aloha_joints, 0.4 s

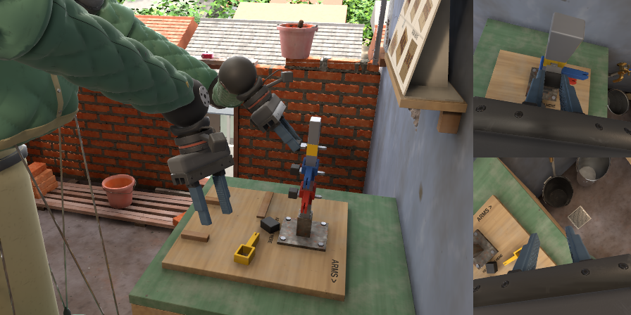R joints 108 31 -126 123 66 -68 -63, 675 -94 242, 35 -13 -93, -34 -94 0, 42. L joints 37 44 -45 127 -159 94 62, 731 216 272, 68 10 -73, 15 -99 0, 23. Torso joints 838. Camera 969 -678 652, -36 83 -42, 92 40 1
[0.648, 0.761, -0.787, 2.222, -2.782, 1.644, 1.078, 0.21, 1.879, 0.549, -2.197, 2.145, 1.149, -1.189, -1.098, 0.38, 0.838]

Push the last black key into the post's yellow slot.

[0.651, 0.759, -0.786, 2.213, -2.778, 1.640, 1.074, 0.00, 1.879, 0.549, -2.197, 2.145, 1.149, -1.189, -1.098, 0.38, 0.838]
